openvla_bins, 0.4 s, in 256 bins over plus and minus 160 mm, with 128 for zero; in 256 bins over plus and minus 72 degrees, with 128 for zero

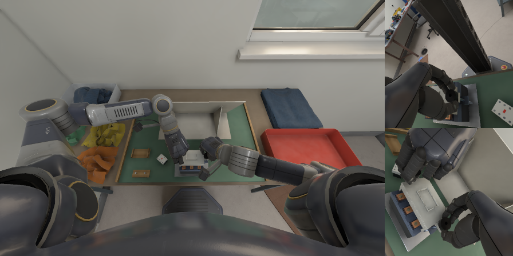R 65 118 557, 1 53 85, -50 -73 47, 18, tips 11 29 124, 24 64 126, 6 59 125, -10 40 59, -22 40 53. L -70 121 555, 0 52 85, -43 -77 47, 20, tips 15 -29 124, 24 -64 125, 6 -64 125, -9 -41 57, -21 -41 52. Base. Head 0 58. Camera 1472, 0 -53 -85

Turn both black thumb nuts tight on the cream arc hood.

128 128 127 128 132 134 77 128 122 128 128 132 128 128 134 129 128 128 129 129 128 130 128 127 128 128 132 134 76 128 131 128 128 125 128 128 126 128 128 128 129 128 128 128 128 128 128 128 128
